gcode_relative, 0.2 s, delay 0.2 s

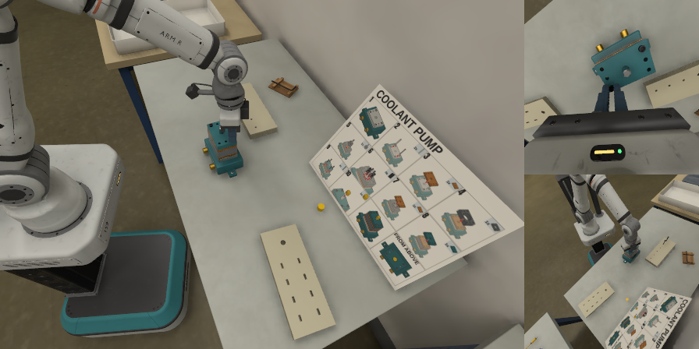R 516 149 128, 1 0 -100, 4 100 0, 9. Base. Camera 526 -362 693, 9 56 -83, 100 -8 5

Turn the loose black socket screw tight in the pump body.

G91 G1 X0.0 Y0.0 Z0.0 A0.0 B0.0 C0.0 S23.6
